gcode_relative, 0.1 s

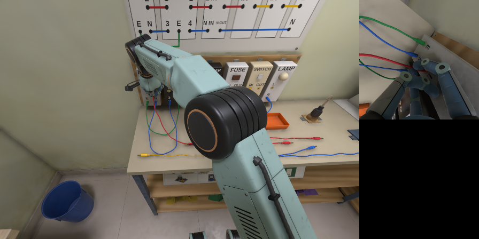R 639 295 138, 40 0 -92, 92 0 40, 19, tips 0 28 100, 8 -9 138, -8 -10 136. Base. Camera 73 205 535, 70 -4 -71, -6 -100 0

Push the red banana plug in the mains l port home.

G91 G1 X0.0 Y0.0 Z0.0 A0.0 B0.0 C0.0 S4.3
